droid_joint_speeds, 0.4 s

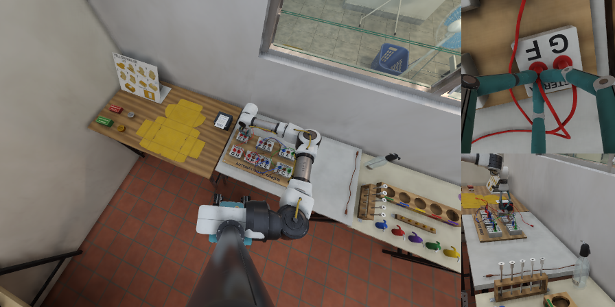R joints 80 25 -102 88 81 -73 39, 613 -71 82, 1 0 -100, 89 45 0, 4, tips 0 -8 199, 7 5 199, -7 5 200. Torso joints 462. Base. Camera 34 -2 1159, 36 3 -93, 8 -100 0

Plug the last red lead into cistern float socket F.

[0.00, 0.00, 0.00, 0.01, 0.00, 0.00, 0.01, 0.94, 0.000, -0.022, 0.002, 0.013, 0.017, 0.000, -0.011, 0.013, -0.001, 0.000, 0.000, 0.000, 0.000]
